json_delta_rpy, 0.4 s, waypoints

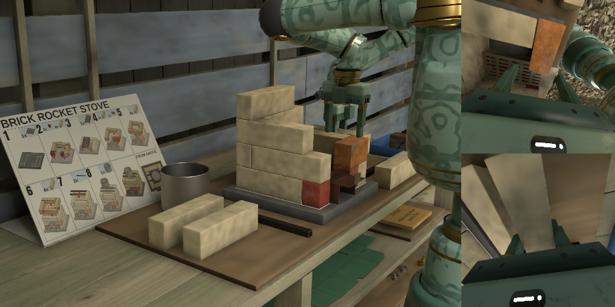R 499 -302 89, 1 1 -100, 0 -100 -1, 49. L 342 -32 198, 0 -1 -100, -100 0 0, 76. Base. Camera -297 1232 528, 60 -75 -27, -78 -62 0

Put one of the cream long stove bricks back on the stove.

{"right": {"position": {"x": -57.5, "y": 66.0, "z": 72.7}, "rotation": {"roll": -0.3, "pitch": 0.3, "yaw": 0.0}, "grip": 0.35}, "left": {"position": {"x": 22.9, "y": 127.6, "z": 65.4}, "rotation": {"roll": 0.0, "pitch": 0.2, "yaw": 0.0}}}
